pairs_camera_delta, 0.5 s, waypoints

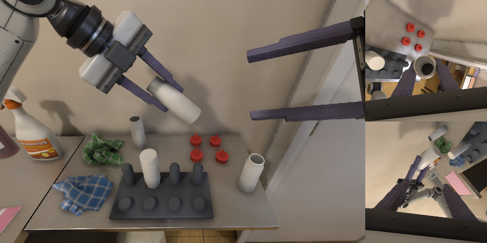R 114 -56 255, -88 7 47, 0 99 -14, 83. L -30 -56 380, 60 43 68, 62 -78 -5, 45. Base. Head 0 37. Camera 1377, 0 -80 -60

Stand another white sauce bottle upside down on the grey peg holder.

R: position x=+0 y=+0 z=+0 rotation rx=+0.2 ry=+0.0 rz=-0.1 | L: position x=+10 y=+3 z=-38 rotation rx=-7.5 ry=+4.9 rz=-17.7 grip=-5 | base forward=-1 left=+0 turn_left=+0.0
